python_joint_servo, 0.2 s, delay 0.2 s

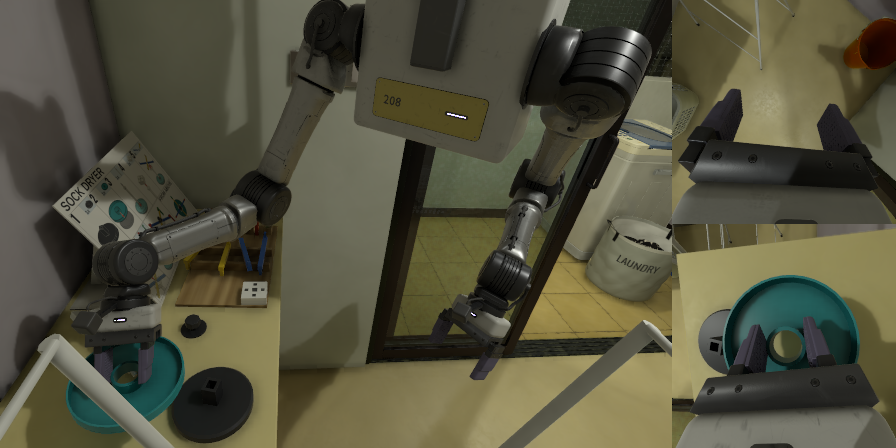R joints 20 10 -5 79 37 -70 134, 600 -208 108, 45 43 -78, 72 -70 2, 46. L joints -46 -6 0 131 7 -56 146, 196 198 69, 48 -12 -87, -42 -90 -11, 94. Torso joints 553. Base. Camera 753 243 645, -72 -44 -53, -56 82 8
right.servo_j([0.353, 0.175, -0.096, 1.383, 0.648, -1.215, 2.346])
right.gripper.move(0.046)
left.servo_j([-0.810, -0.099, 0.006, 2.288, 0.117, -0.982, 2.548])
left.gripper.move(0.094)
torso.move(0.553)
base.move(0.000, 0.000, 0.000)

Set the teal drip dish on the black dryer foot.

right.servo_j([0.259, 0.164, -0.193, 1.546, 0.752, -1.331, 2.216])
right.gripper.move(0.036)
